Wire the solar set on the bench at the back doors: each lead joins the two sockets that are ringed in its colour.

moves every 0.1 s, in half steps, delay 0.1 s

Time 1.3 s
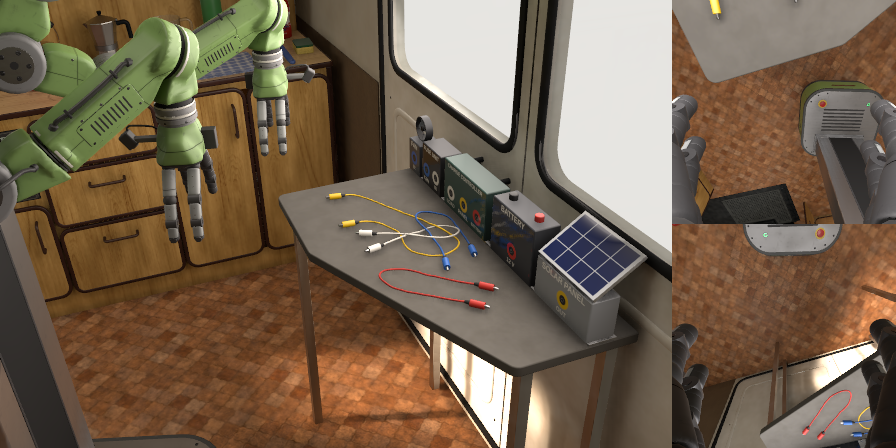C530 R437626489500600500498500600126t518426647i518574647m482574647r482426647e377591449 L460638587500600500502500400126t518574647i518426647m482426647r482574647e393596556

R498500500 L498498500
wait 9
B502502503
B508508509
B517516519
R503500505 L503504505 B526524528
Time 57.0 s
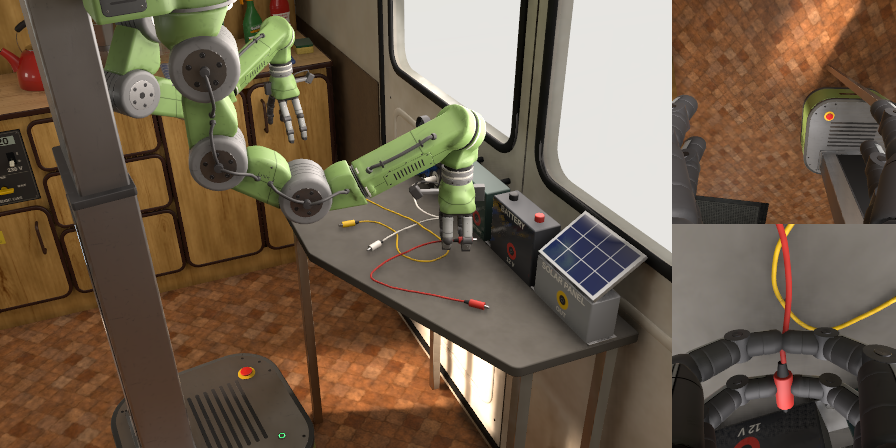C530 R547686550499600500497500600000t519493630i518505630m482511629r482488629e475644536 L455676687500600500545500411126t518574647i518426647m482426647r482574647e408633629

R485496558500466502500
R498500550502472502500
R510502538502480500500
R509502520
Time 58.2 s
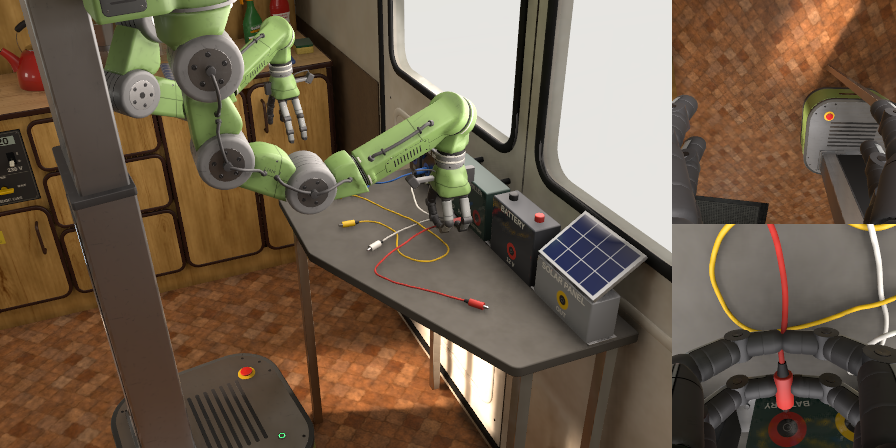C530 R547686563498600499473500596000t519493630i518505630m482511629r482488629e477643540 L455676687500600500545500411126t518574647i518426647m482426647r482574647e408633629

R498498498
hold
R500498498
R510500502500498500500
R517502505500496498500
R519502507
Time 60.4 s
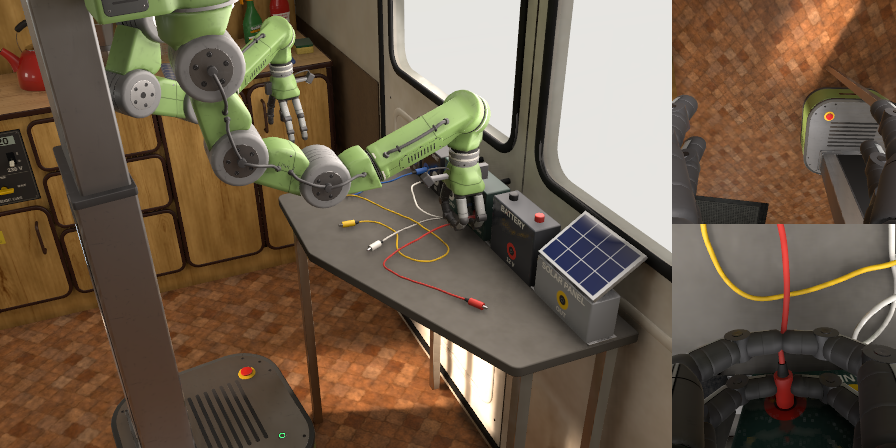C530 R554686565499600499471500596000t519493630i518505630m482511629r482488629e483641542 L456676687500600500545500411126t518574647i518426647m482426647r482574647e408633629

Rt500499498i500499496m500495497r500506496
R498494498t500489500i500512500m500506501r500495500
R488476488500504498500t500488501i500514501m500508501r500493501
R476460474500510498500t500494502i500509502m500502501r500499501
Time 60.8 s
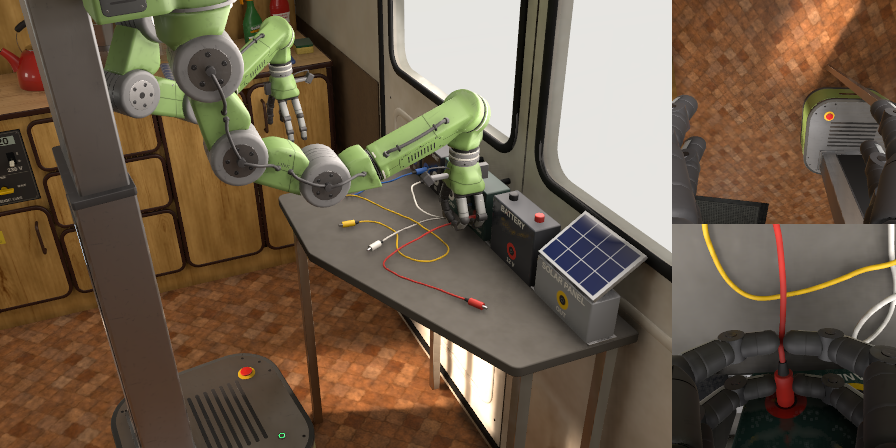C530 R554684564500600499472500596013t519484630i518513629m482516630r482485630e483641542 L455676687500600500545500411126t518574647i518426647m482426647r482574647e408633629

R473468455500522498500t500496501i500507501m500504501r500496501
R479486440500532500500t500493500i500509500m500508500r500492500
R484498435500536502500i500508500m500508500
R488502435500538502500t500495500
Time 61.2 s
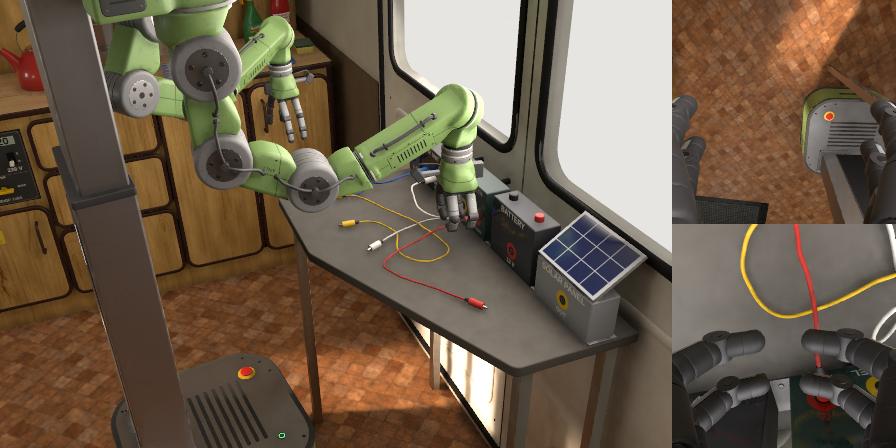C530 R549680553500600500493500600030t519477630i518523630m482523631r482478631e478641536 L455676687500600500545500411126t518574647i518426647m482426647r482574647e408633629

R488500435500538500500
R488500433500536500500
R488500433500536502500
R488500435500536500500
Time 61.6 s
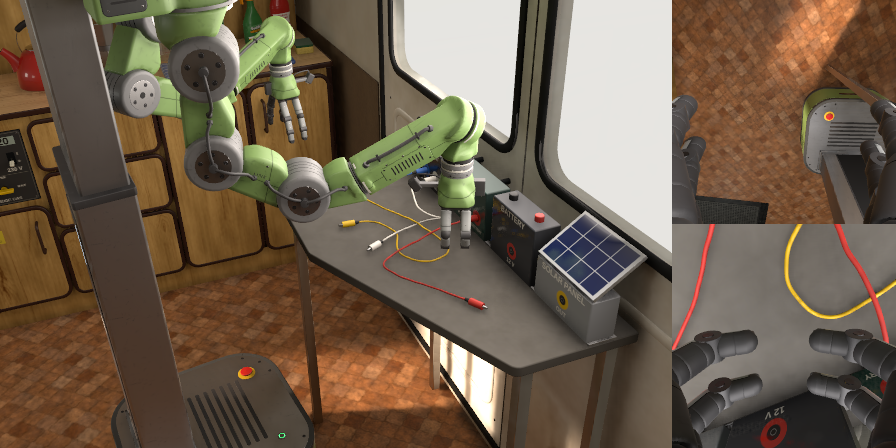C530 R547680539500600500521500598034t519475631i518525631m482525631r482475631e475643531 L455676687500600500545500411126t518574647i518426647m482426647r482574647e408633629

R488500435498536500500
R490500434498538500500
R490500434500538502500
R490500436500536502500
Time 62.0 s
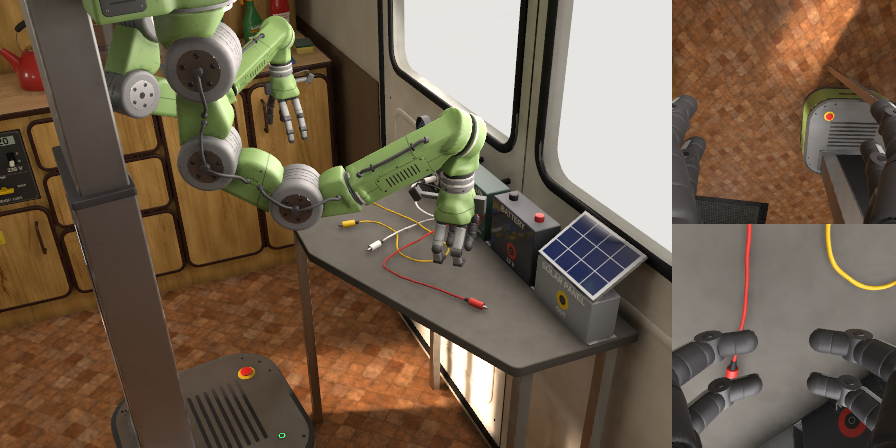C530 R546680524500600500547500588034t519475631i518525631m482525631r482475631e473644527 L455676687500600500545500411126t518574647i518426647m482426647r482574647e408633629

R491500442498532500500
R492500452498526500500
R495498471500516500500
Re488468500
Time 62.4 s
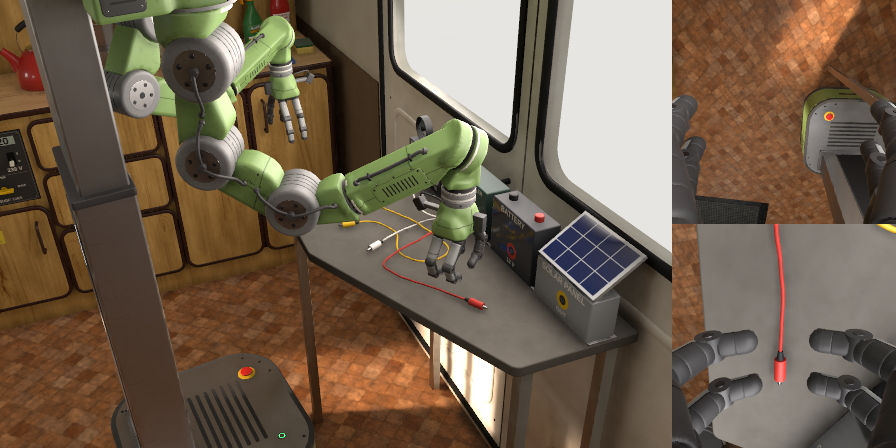C530 R544680514500600500563500577034t519475631i518525631m482525631r482475631e473644524 L455676687500600500545500411126t518574647i518426647m482426647r482574647e408633629

hold
hold
hold
hold
hold
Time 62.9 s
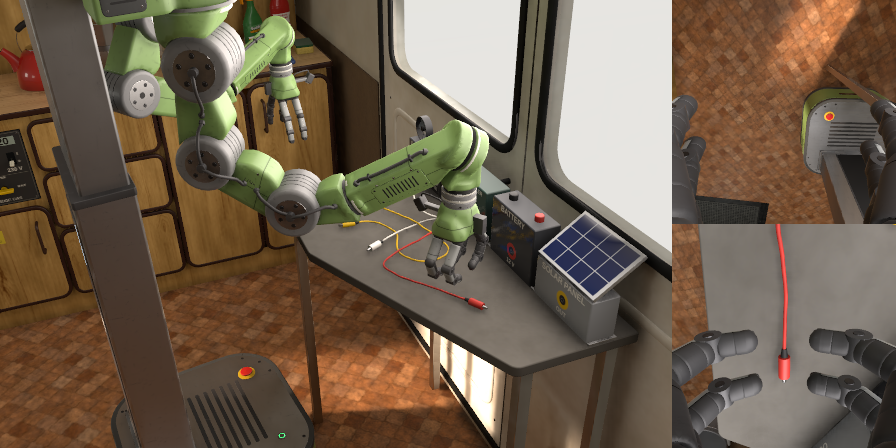C530 R544680514500600500564500577034t519475631i518525631m482525631r482475631e473644524 L455676687500600500545500411126t518574647i518426647m482426647r482574647e408633629

R498498502
hold
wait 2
R505516493t500502500i500498500m500498500r500502500
R512534486500502500500t500505499i500494498m500494498r500506498e509512495
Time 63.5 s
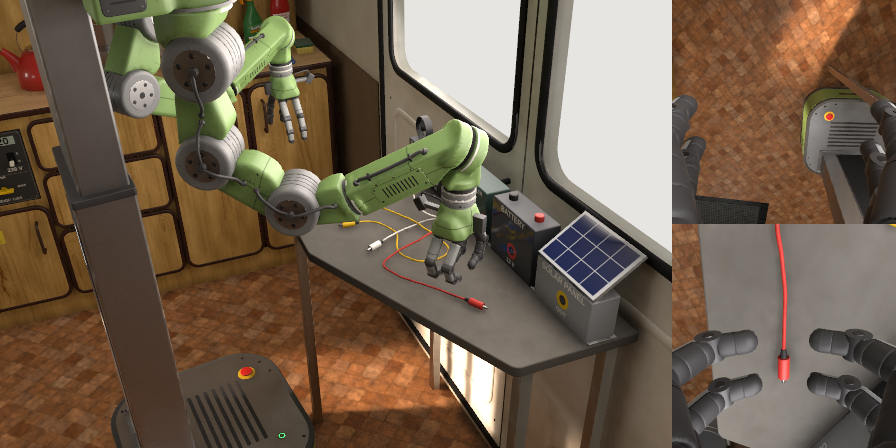C530 R544681514500600500564500577034t519475631i518525631m482525631r482475631e473645524 L455676687500600500545500411126t518574647i518426647m482426647r482574647e408633629

R519546483500504500500t500503500i500498500m500498500r500502500
R519550483t500502499i500497499m500497499r500503499
R512546488498502498500t500506497i500490496m500490496r500510496
R503536494t500502501i500496501m500496501r500504501
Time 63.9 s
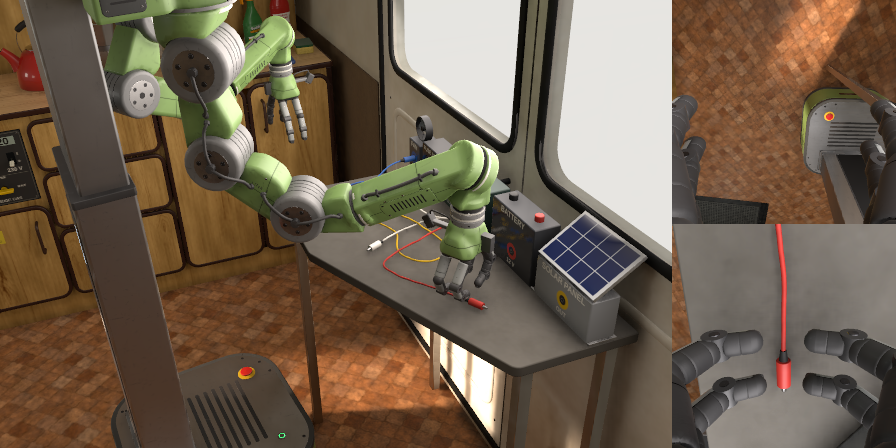C530 R549691511499600500565501576026t519479630i518521630m482521630r482479630e475649523 L456676687500600500545500411126t518574647i518426647m482426647r482574647e408633629

R498522500t500502502i500497502m500497502r500503502
R498510500t500501502i500498503m500498503r500502503
R498504500t500503501i500496501m500496501r500504501
Rt500504500i500495500m500495500r500505500
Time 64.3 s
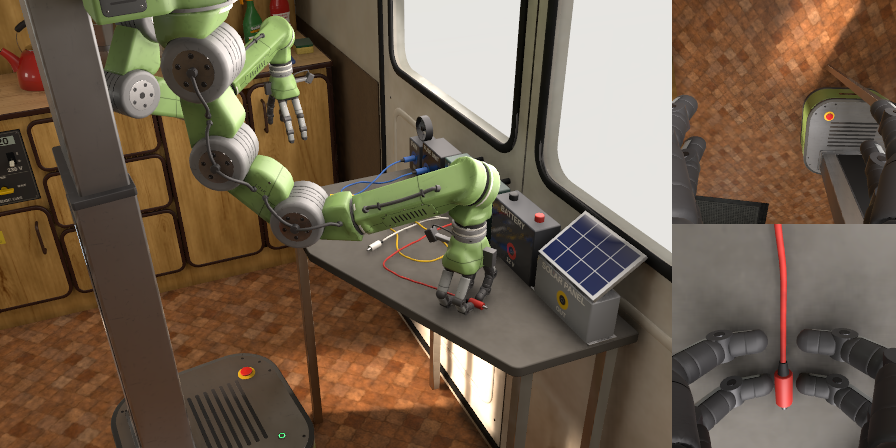C530 R549695511500600499565500576017t519483631i518515631m482515631r482485631e475650523 L455676687500600500545500411126t518574647i518426647m482426647r482574647e408633629

Rt500505500i500495500m500495500r500505500
Rt500504500i500495500m500500499r500500499
Rt500504500i500495500
Rt500504500i500495500r500500499
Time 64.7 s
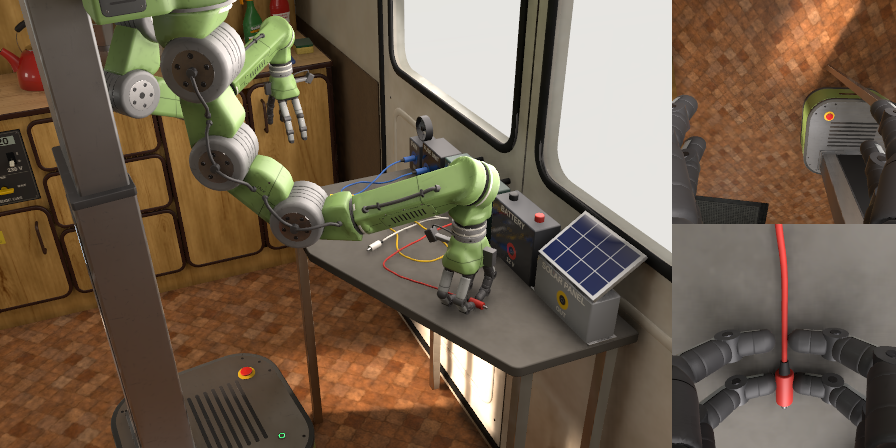C530 R549695511500600499565500576006t519488631i518510631m482514631r482486631e474650523 L455676687500600500545500411126t518574647i518426647m482426647r482574647e408633629

Rt500504500i500495500
Rt500504500i500495500
Rt500504500i500495500
Rt500504499i500499499
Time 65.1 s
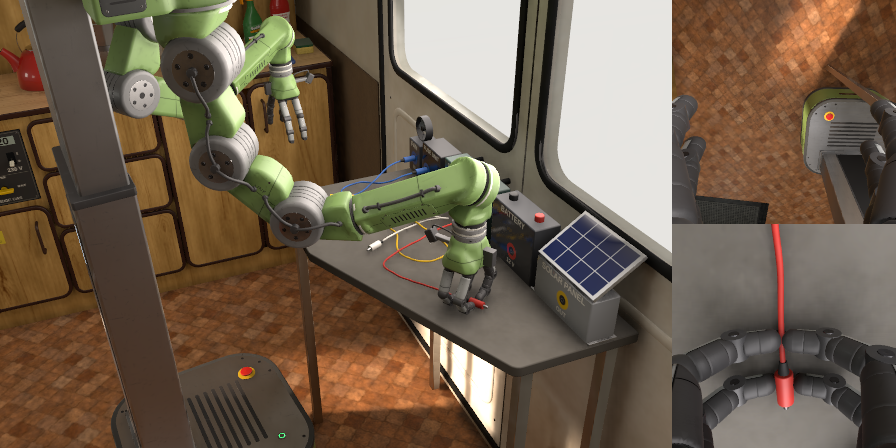C530 R549695511500600499565500576000t519491631i518507631m482514630r482486631e475650523 L455676687500600500545500411126t518574647i518426647m482426647r482574647e408633629

Rt500504497i500492495m500493497r500508497
Rt500509493i500484489m500485492r500515492
Rt500513490i500479484m500480487r500520487
Rm500481488
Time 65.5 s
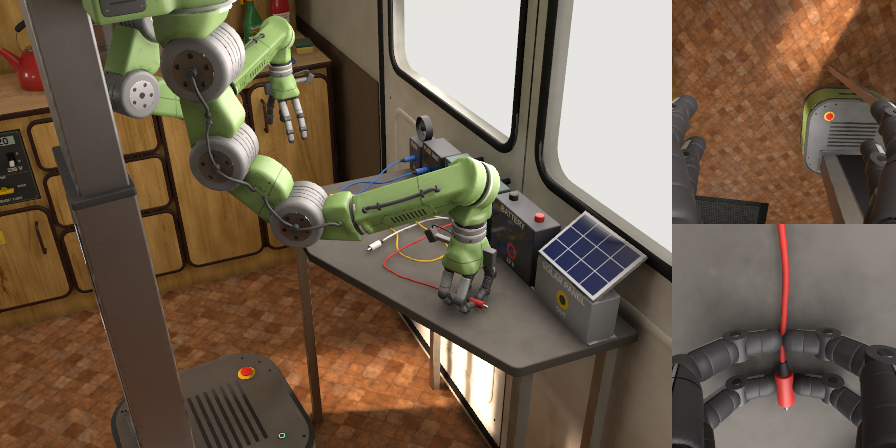C530 R549695511500600499565500576000t519492630i518506630m482512630r482488630e475650523 L455676687500600500545500411126t518574647i518426647m482426647r482574647e408633629

Ri500480486
R498496502t500514490i500477483m500479486r500522485
R499478506500498500500t500517487i500474479m500475482r500526481
R502460512500492500500i500473478
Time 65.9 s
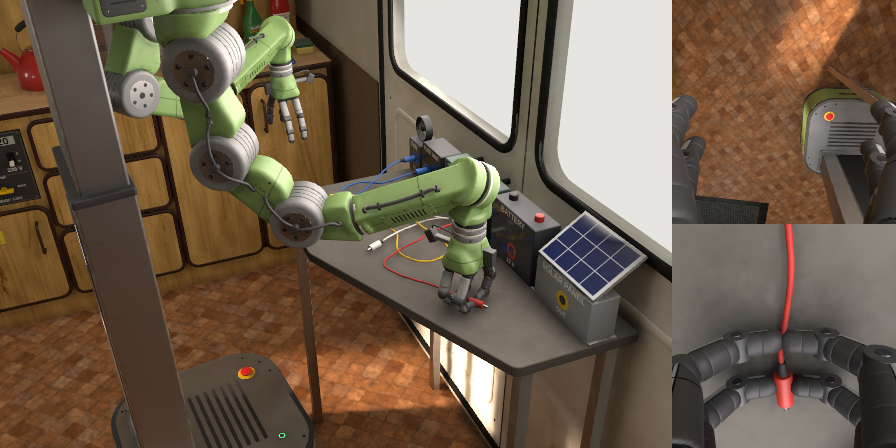C530 R549694511500600500565500576000t519493630i518505630m482511629r482488629e475650523 L455676687500600500545500411126t518574647i518426647m482426647r482574647e408633629

R506458523500474500500m500475482r500527481
R509464532502454502500t499517487
R508476536502444502500
R509486534502442500500
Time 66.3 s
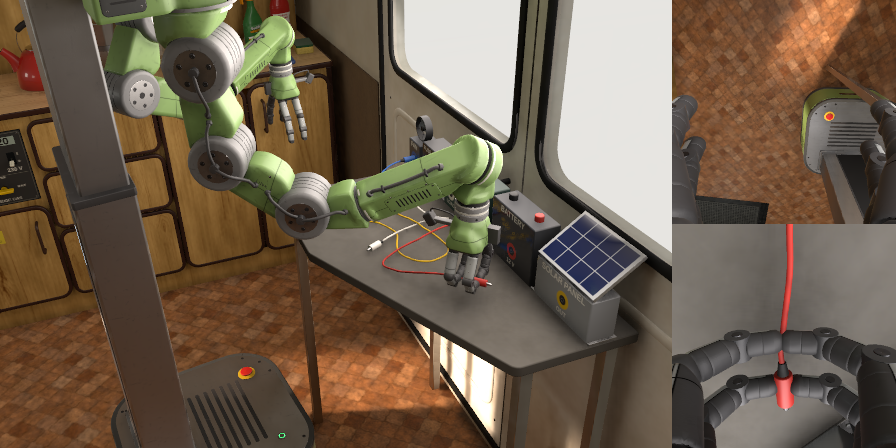C530 R551687518499600500540500592000t518494629i518503629m482511629r482488629e478645524 L455676687500600500545500411126t518574647i518426647m482426647r482574647e408633629

R509492532500442500500
R511492532500442502500t501517487i500475479
R513492532502440502500
R517492531502444500500
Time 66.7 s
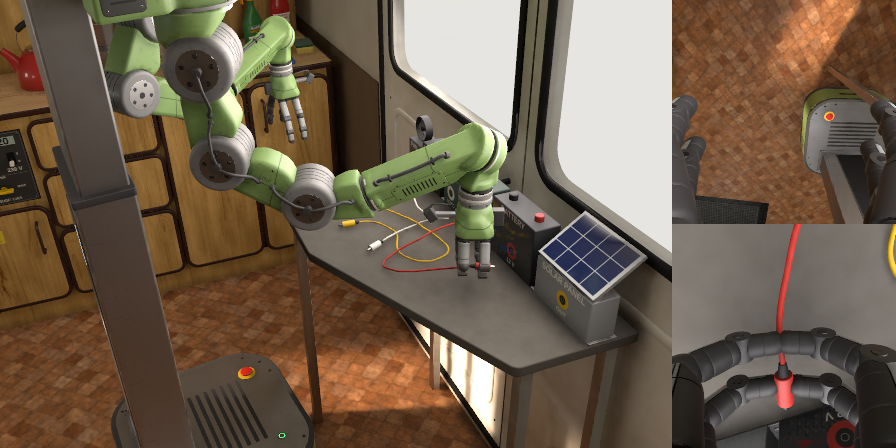C530 R553685525498600500496500600000t519494629i518503629m482511629r482488629e480642527 L455676687500600500545500411126t518574647i518426647m482426647r482574647e408633629

R522498528500456500500m500474481
R523502522500470500500
R514502512500484498500
R504500503
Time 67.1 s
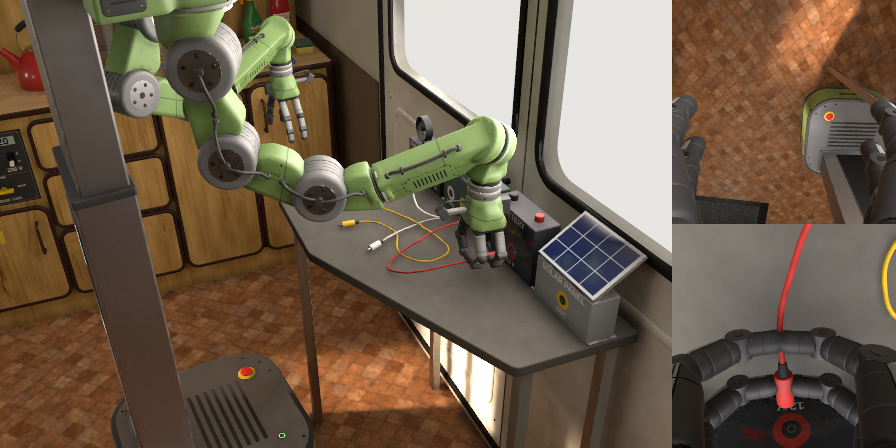C530 R558686529498600499472500596000t519494629i518503629m482511629r482488629e484640529 L456676687500600500545500411126t518574647i518426647m482426647r482574647e408633629

hold
hold
R498498500
hold
R504498503
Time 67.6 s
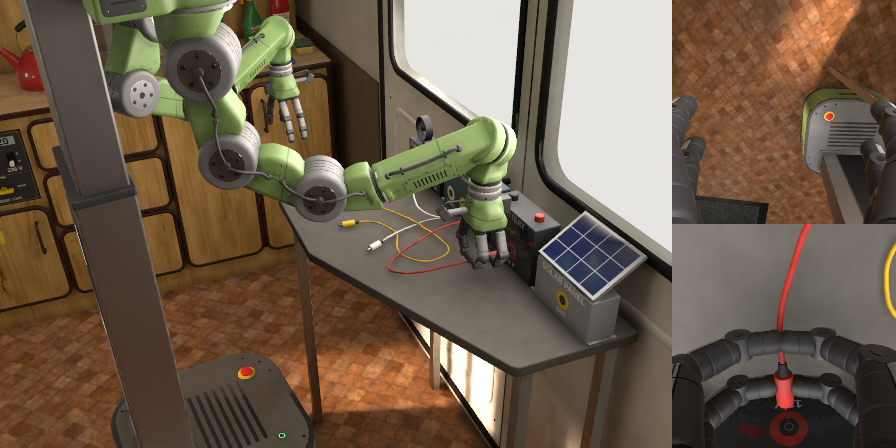C530 R558685529498600499472500596000t519494629i518503629m482511629r482488629e484641529 L455676687500600500545500411126t518574647i518426647m482426647r482574647e408633629

R515500507500498498500
R519500507
R517500507
R515500505
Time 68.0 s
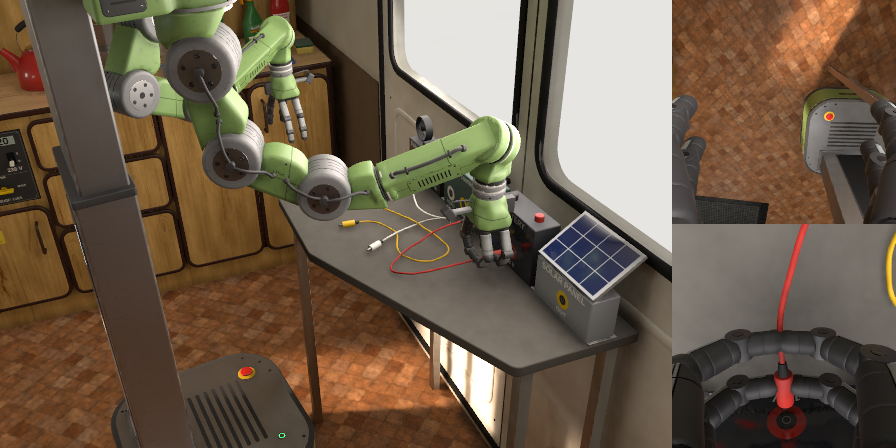C530 R561686531499600499471500596000t519494629i518503629m482511629r482488629e487640529 L455676687500600500545500411126t518574647i518426647m482426647r482574647e408633629

R515498505
R514496504
R514496504
R515496505
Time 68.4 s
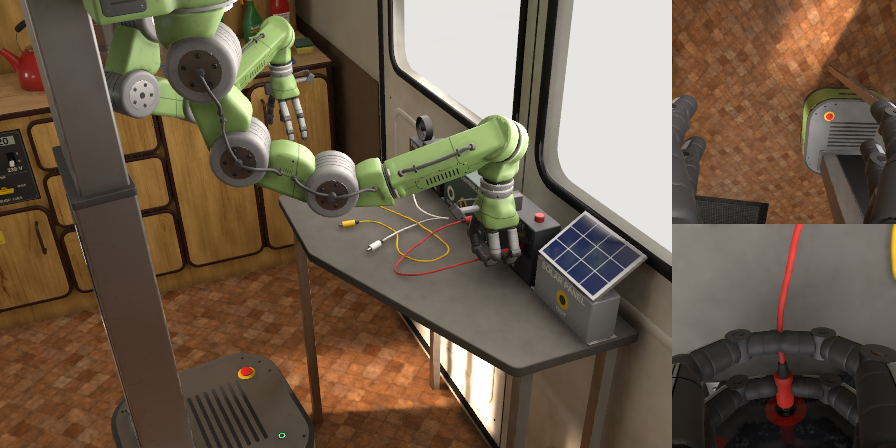C530 R564686532499600499471500596000t519494629i518503629m482511629r482488629e490639530 L455676687500600500545500411126t518574647i518426647m482426647r482574647e408633629

R519498507
R519496507
R515496505
R506496501
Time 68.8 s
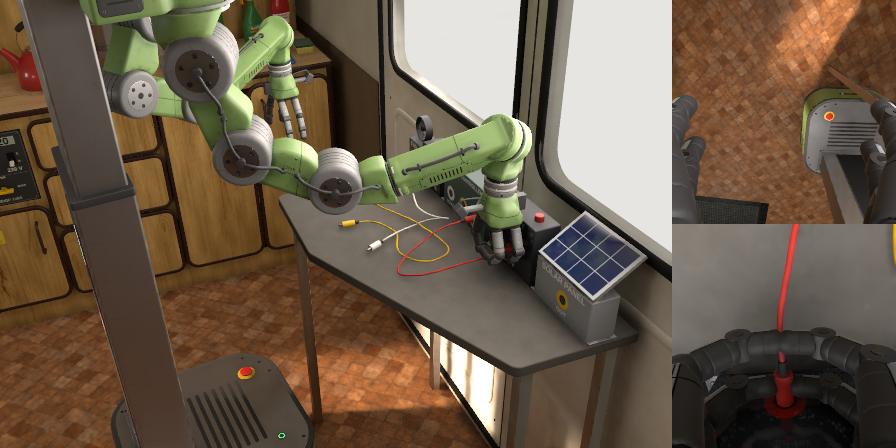C530 R566686532499600500472500596000t519494629i518503629m482511629r482488629e491638530 L455676687500600500545500410126t518574647i518426647m482426647r482574647e408633629

R496496497
R492496497500498500500r500527480
hold
R494496499
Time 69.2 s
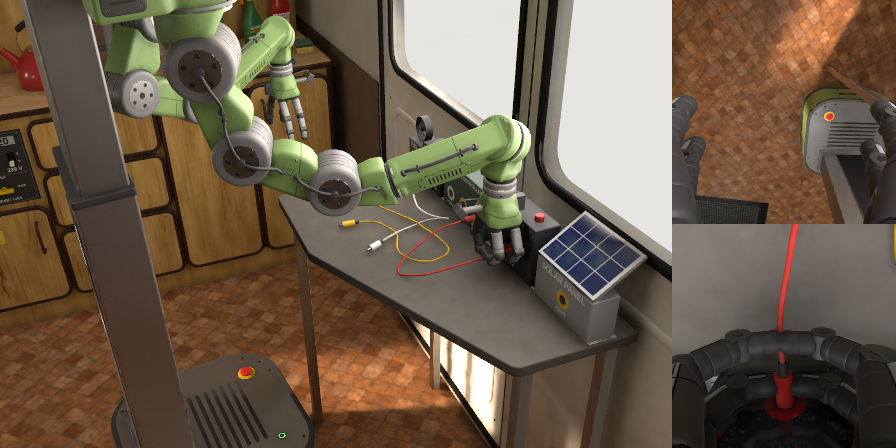C530 R566686532500600500471500596000t519494629i518503629m482511629r482488629e490639530 L456676687499600500545500411126t518574647i518426647m482426647r482574647e408633629

hold
hold
hold
R498498500t499515489i500477482m500477484r500525483
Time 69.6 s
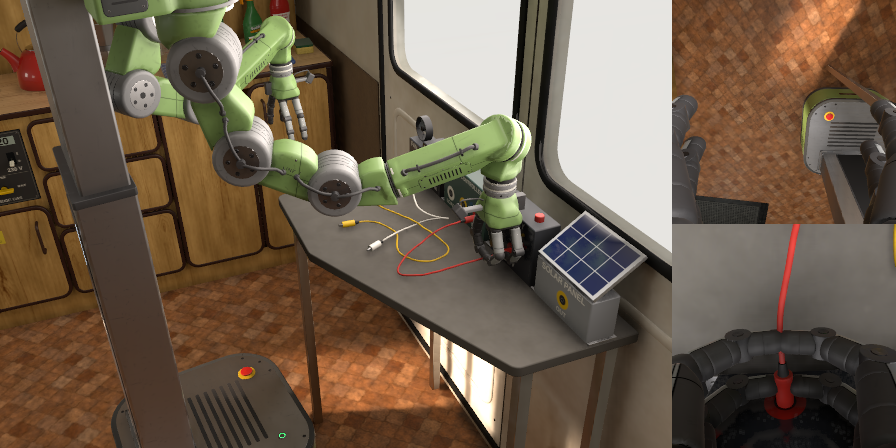C530 R566686532499600500471500596000t519494629i518503629m482511629r482488629e490638530 L456676687500600500545500411126t518574647i518426647m482426647r482574647e408633629

R500498502t499505495i500491492m500488493r500513492
Rt500492500i500508499m500502500r500499499
R498494500t500488502i500515501m500507502r500494501
R482476499500496500500t500487502i500517502m500508502r500493501
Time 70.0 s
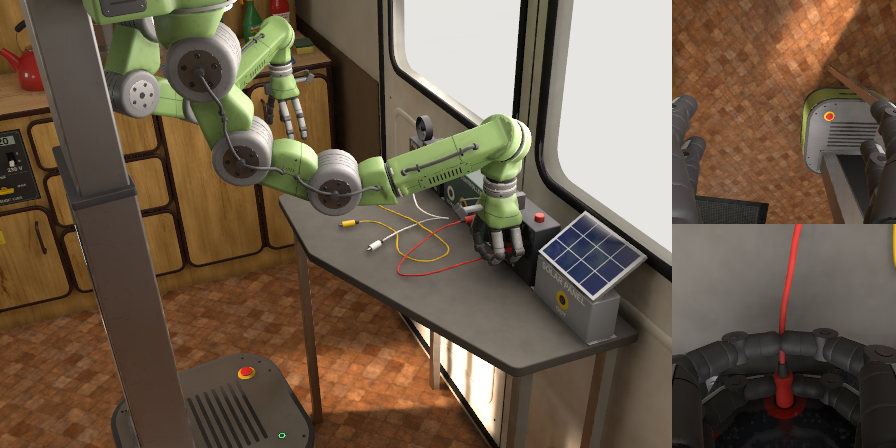C530 R565686532499600500471500596005t518487629i518509629m482514630r482486630e490638530 L455676687500600500545500411126t518574647i518426647m482426647r482574647e408633629

R463458502500488500500t500497501i500510502m500503501r500497501
R446464518500466500500t500496500i500506501m500505501r500495501
R440480535500446500500t500493501i500507500m500507500r500493500
R438490547500436502500t500493500i500506500
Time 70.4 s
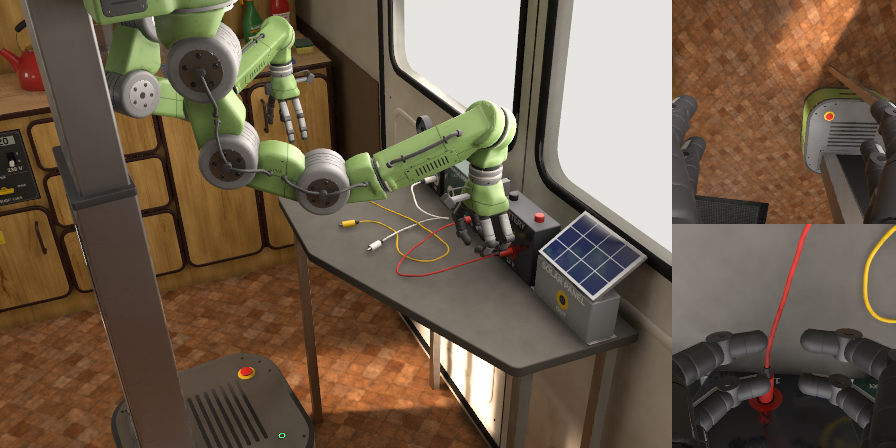C530 R556679536500600500449500586026t518479631i518521631m482521631r482479631e482638531 L455676687500600500545500411126t518574647i518426647m482426647r482574647e408633629

R441494551500434502500
R443498552500434500500
R443498552500434500500
R443496552500434502500
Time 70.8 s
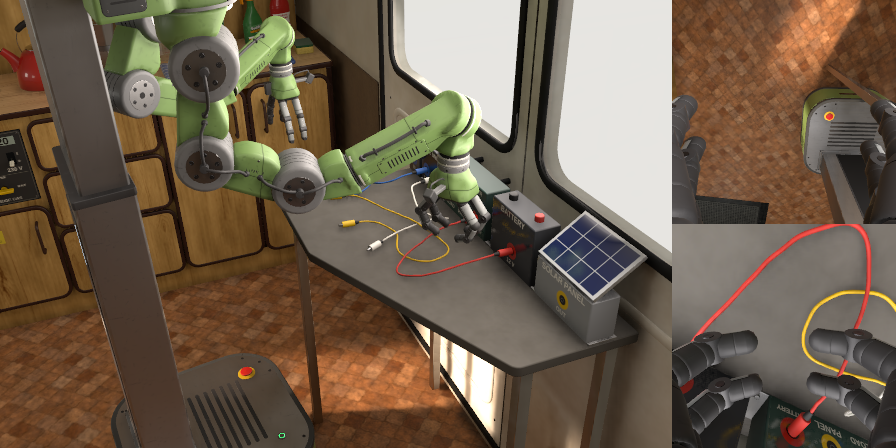C530 R543678547501600499414501551034t518475631i518525631m482525631r482475631e470638534 L455676687500600500545500411126t518574647i518426647m482426647r482574647e408633629

R447496554500434502500
R448498556502434502500
R450498559502436502500
R453500563502436500500
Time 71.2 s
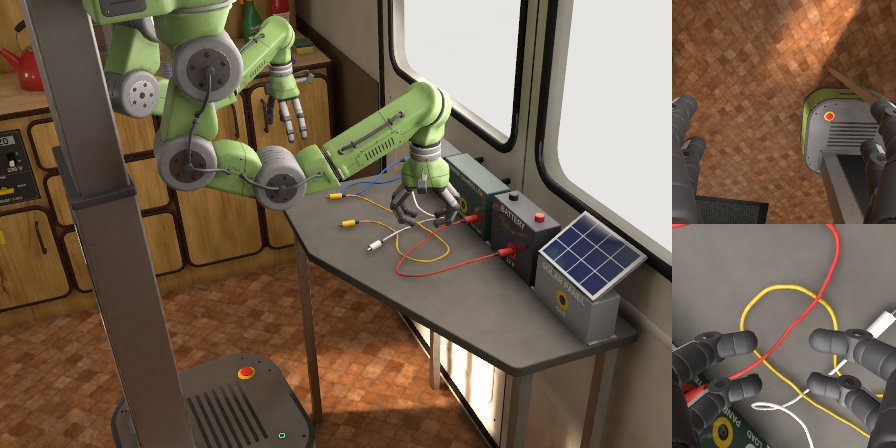C530 R532678559500600499400500504034t518475631i518525631m482525631r482475631e462637535 L455676687500600500545500411126t518574647i518426647m482426647r482574647e408633629

R457502566502434500500
R458502570502436500500
R460502575500436500500
R459502576500434500500
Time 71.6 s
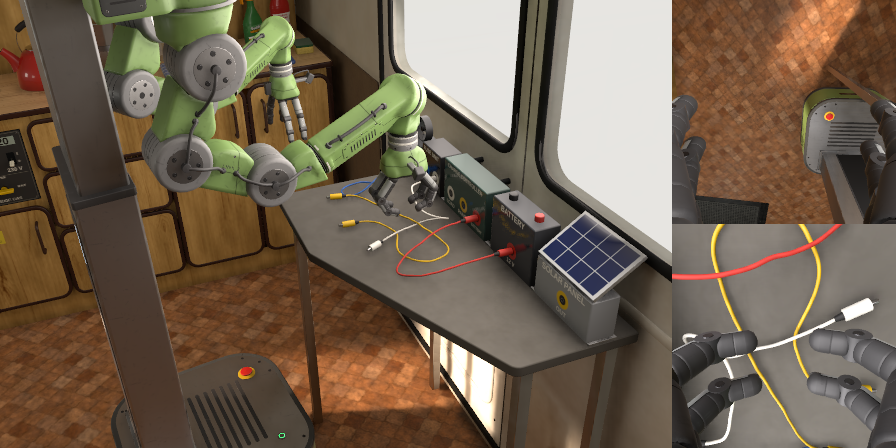C530 R523678575501600499410500456034t518475631i518525631m482525631r482475631e458636538 L455676687500600500545500411126t518574647i518426647m482426647r482574647e408633629

R461502577502434502500
R461504579502436502500e498488522
R459502580502436500500e500486524 Le500500500
R457502580502436500500
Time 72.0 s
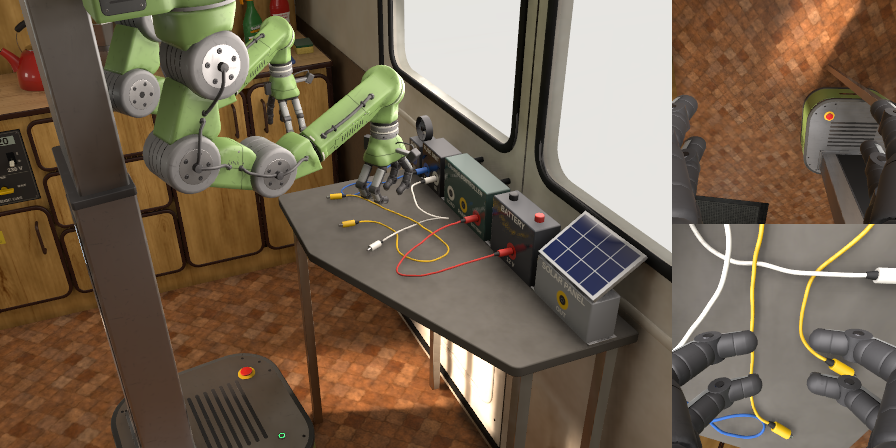C530 R514679592500600499442499419034t518475631i518525631m482525631r482475631e458634543 L455676687500600500545500411126t518574647i518426647m482426647r482574647e408633629

R457502580502436500500
R456502582502434500500
R457502580502436500500
R463502569502446500500
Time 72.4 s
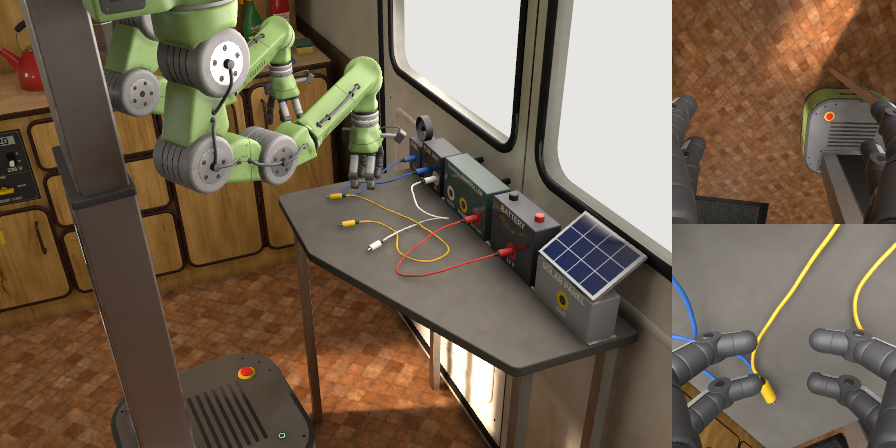C530 R505680610500600499488499401034t518475631i518525631m482525631r482475631e458632551 L455676687500600500545500411126t518574647i518426647m482426647r482574647e408633629

R469502552502458500500
R481500527502476500500
hold
hold
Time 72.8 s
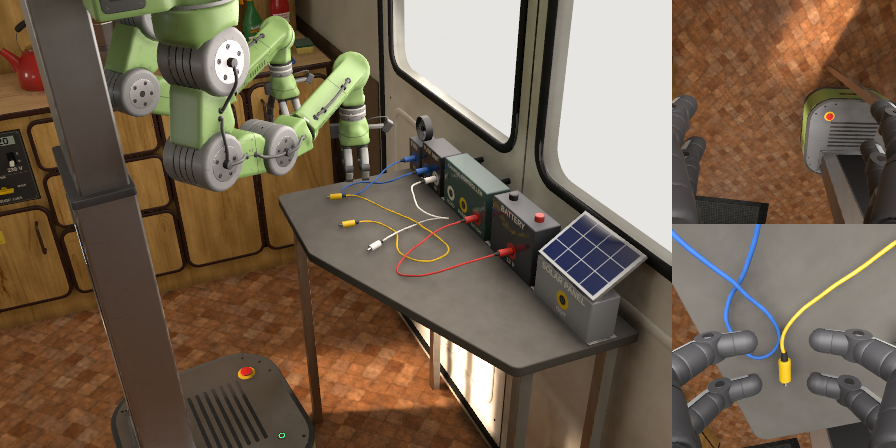C530 R500680618500600499508499400034t518475631i518525631m482525631r482475631e458631554 L455676687500600500545500411126t518574647i518426647m482426647r482574647e408633629

hold
R500498498
R498502500t500504500i500497500m500497500r500503500
R490514498501500494500t500506500i500495500m500495500r500505500
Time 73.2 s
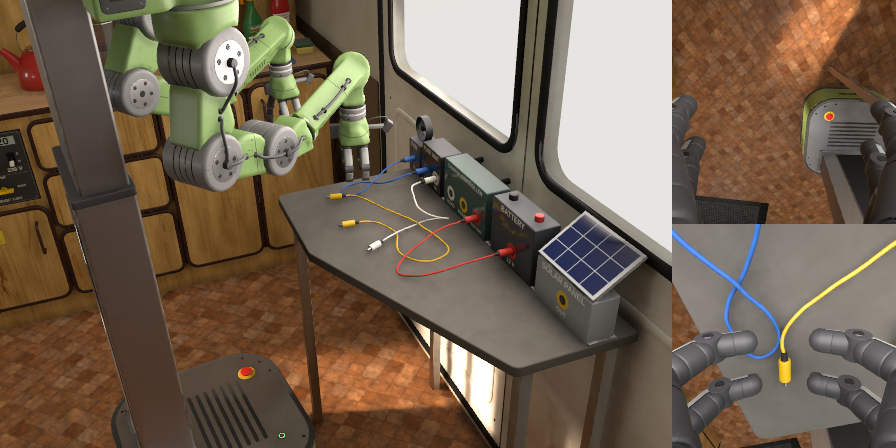C530 R500681618500600500508500400033t518476631i518525631m482524631r482476630e458631554 L455676687500600500545500411126t518574647i518426647m482426647r482574647e408633629

R480530497502500488500i500495500m500495500
R472542496502500486500t500500499i500498499m500498499r500502499
R472548496502500486500t500504497i500492496m500492496r500508496
R480544497502498490500t500499500i500499500m500499500r500501500
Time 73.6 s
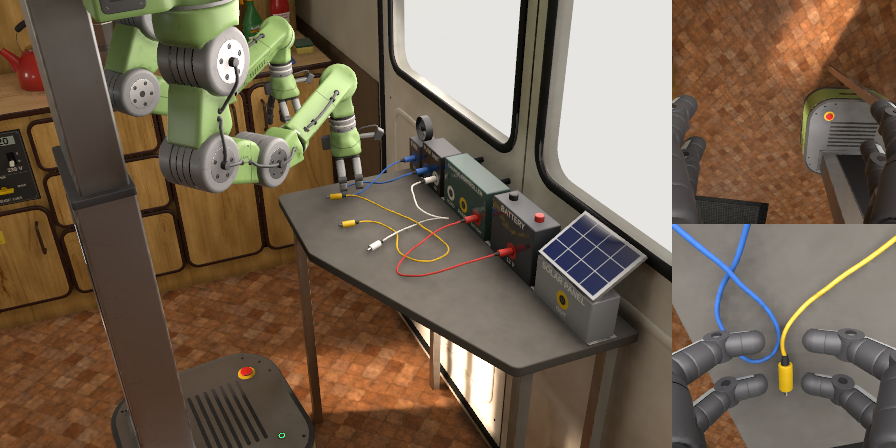C530 R496689617509600501508500400023t518480629i518519629m482519630r482481629e453637550 L455676687500600500545500411126t518574647i518426647m482426647r482574647e408633629

R490536496t500502499i500494498m500494498r500506498
R498524498t500499502i500500502m500500502r500499502
R500512498t500504501i500497501m500497501r500503501
R500504498t500504501i500497502m500497502r500503502
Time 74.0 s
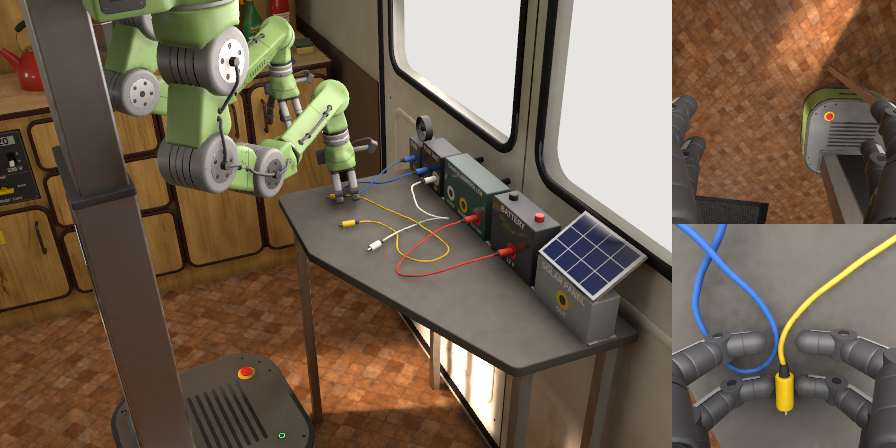C530 R495695617511599501509500400018t518482630i518516630m482516630r482484630e452640549 L455676687500600500545500411126t518574647i518426647m482426647r482574647e408633629

Rt500505501i500496501m500496501r500504501
Rt500504500i500495500m500496500r500504500
Rt500504500i500495500m500501500r500499500
Rt500504500i500495500r500499500
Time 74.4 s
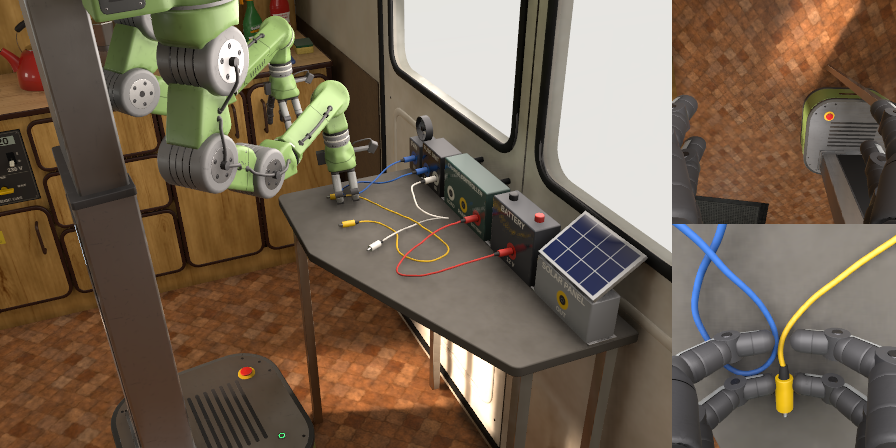C530 R495695617511599501509500400007t518488631i518511631m482513631r482486631e452640549 L455676687500600500545500411126t518574647i518426647m482426647r482574647e408633629

Rt500504500i500495500
Rt500504500i500495500
R498500498t500504500i500494500
Rt500505499i500494499
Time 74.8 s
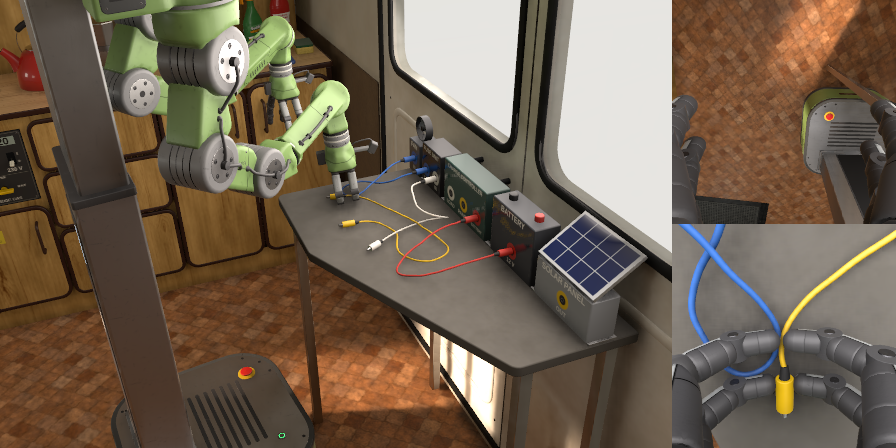C530 R495695617511599501509500400001t518490632i518507632m482514630r482486630e452640549 L455676687500600500545500411126t518574647i518426647m482426647r482574647e408633629

Rt500500499i500493499
Rt500506496i500491494m500493497r500507497
Rt500511492i500484488m500485492r500515492
Rt500516489i500479483m500480488r500520488
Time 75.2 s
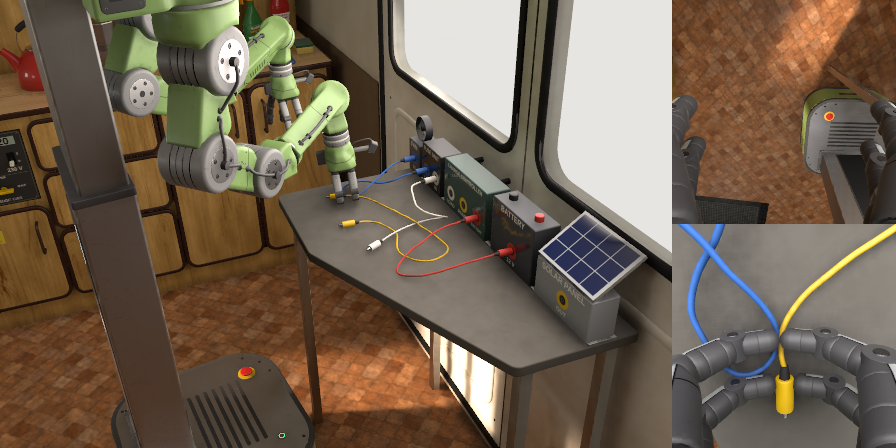C530 R495695617511599501509500400000t518490632i518505632m482513630r482488630e452640549 L455676687500600500545500411126t518574647i518426647m482426647r482574647e408633629

Ri500479483
hold
Ri500480485
R499496496500504500500t500517487i500477482m500479486r500521486
R506474491500518500500t500520484i500473477m500475482r500525482
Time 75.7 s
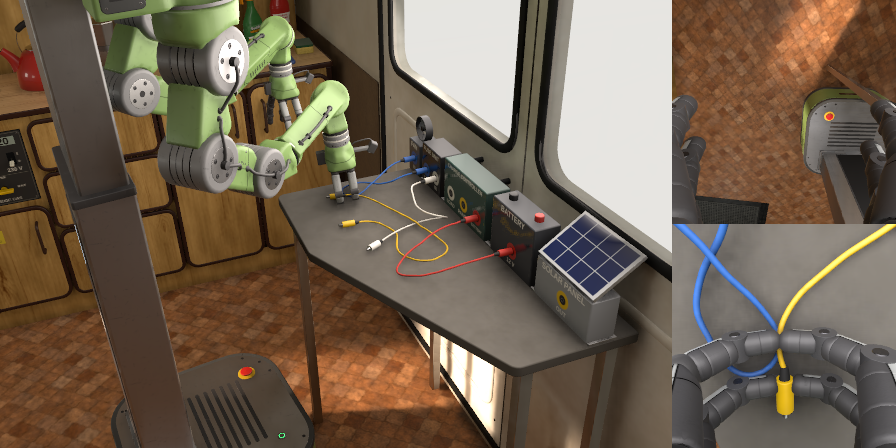C530 R495695617511599501508500400000t518491632i518504631m482512629r482488629e452640548 L455676687500600500545500411126t518574647i518426647m482426647r482574647e408633629

R513450482500534500500t500521483i500473476m500474481r500526481
R524442465500550502500i500472475
R534450451500562502500
R541462444500568500500r500526481
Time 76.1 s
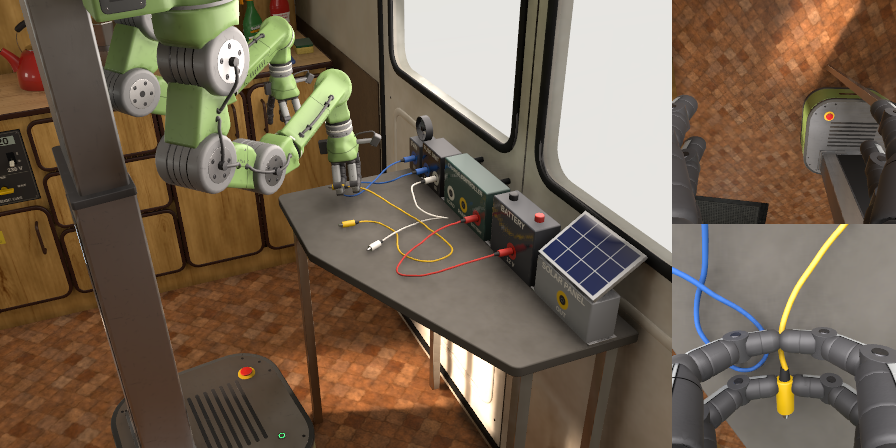C530 R499685612510599498479500402000t518492632i518504631m482512629r482489629e453636548 L455676687500600500545500411126t518574647i518426647m482426647r482574647e408633629

R544474440500570500500
R544484440500570502500m500473481
R544486440500570502500
R544486440500570500500
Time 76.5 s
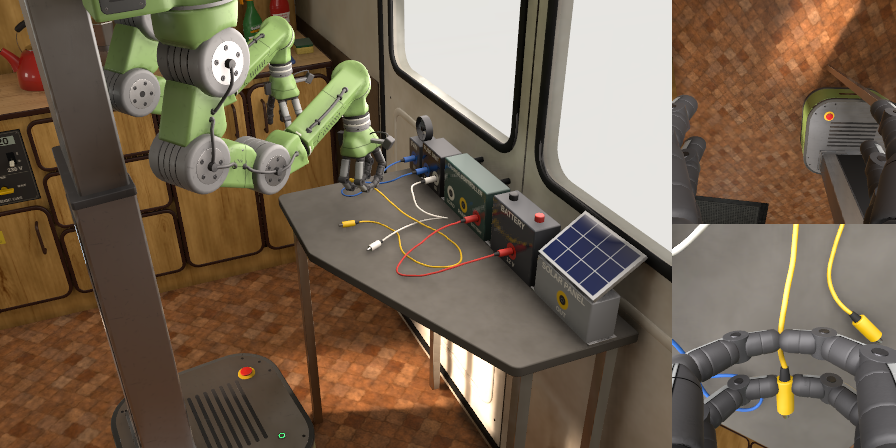C530 R508680599507600494433500426000t518492632i518504631m482512629r482489629e456635545 L455676687500600500545500411126t518574647i518426647m482426647r482574647e408633629

R542486442500570500500
R540486442500568500500
R538488439500568500500
R539492433500568500500
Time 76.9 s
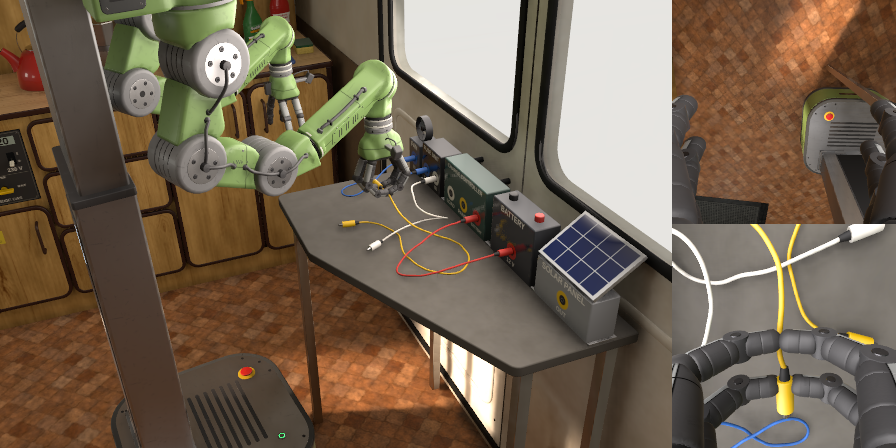C530 R517677587503600493405501470000t518492632i518504631m482512629r482489629e459635543 L455676687500600500545500411126t518574647i518426647m482426647r482574647e408633629

R538494427500568500500
R537496421500568500500
R536498417500566500500
R536500415500564500500
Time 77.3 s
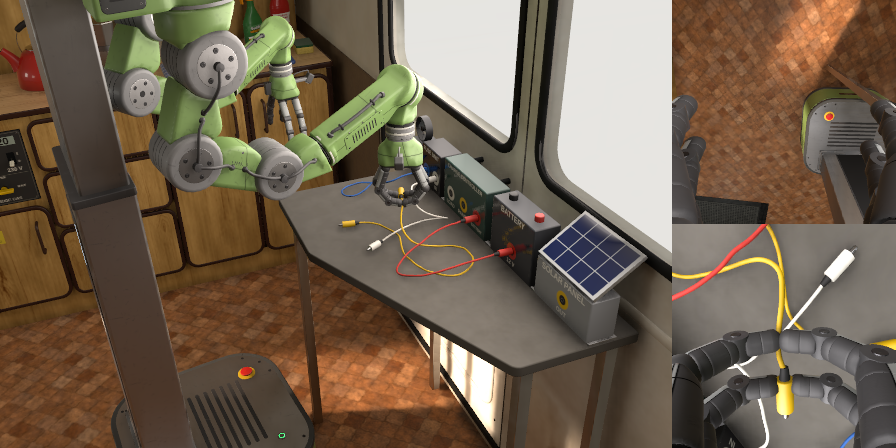C530 R526677571498600493402500521000t518492632i518504631m482512629r482489629e462636539 L455676687500600500545500411126t518574647i518426647m482426647r482574647e408633629

R536502415500564500500
R536502415500564498500
R536502415500562498500
R538502415500556498500
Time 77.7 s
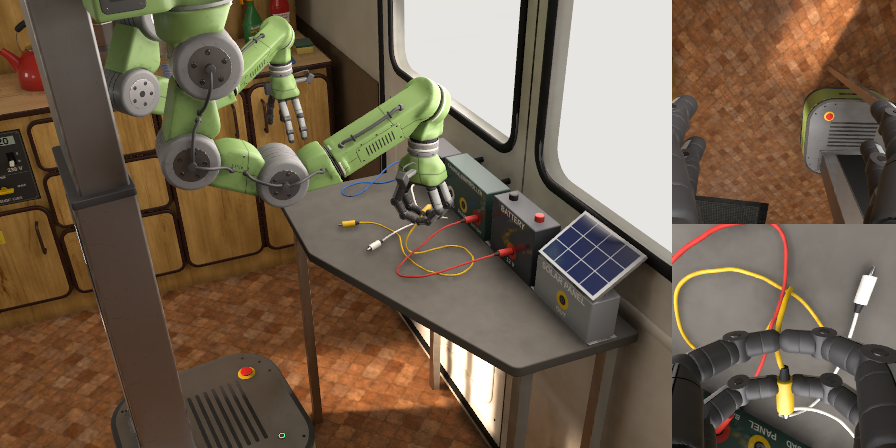C530 R534677553496600496424500564000t518492632i518504631m482512629r482489629e467637535 L455676687500600500545500411126t518574647i518426647m482426647r482574647e408633629

R540502413498548500500
R543504412498538500500
R545504410498526498500
R548504406500518498500
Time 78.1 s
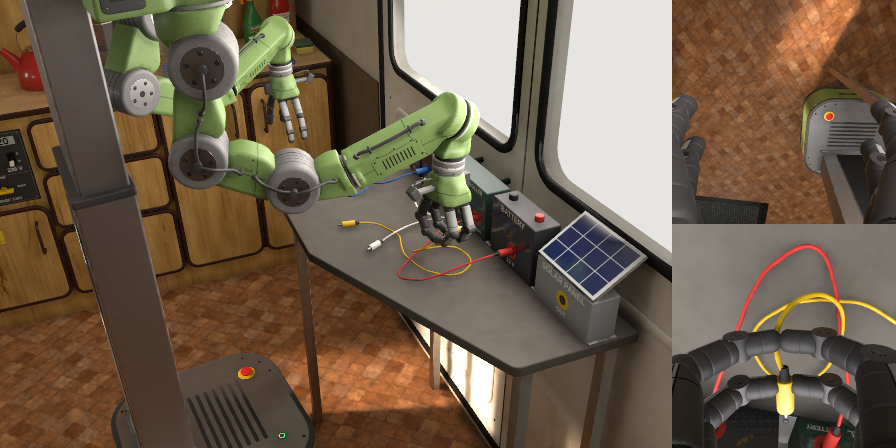C530 R544678534494600497449500586000t518492632i518504631m482512629r482489629e475638530 L455676687500600500545500411126t518574647i518426647m482426647r482574647e408633629

R548506404498514498500
R548506406498512498500
R548506406498512498500
R547506408498512498500
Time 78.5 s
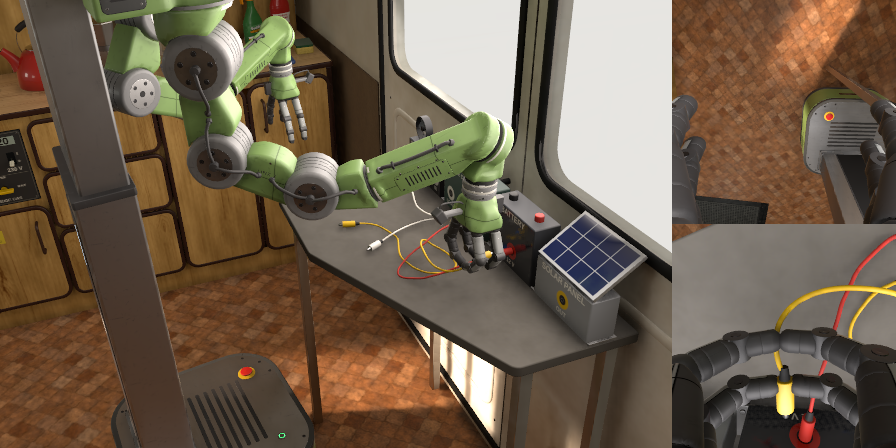C530 R555680513494600498459500591000t518492632i518504631m482512629r482489629e485636522 L455676687500600500545500411126t518574647i518426647m482426647r482574647e408633629

R547508410498510498500
R548512417500510498500
R548516429500508498500
R542522450
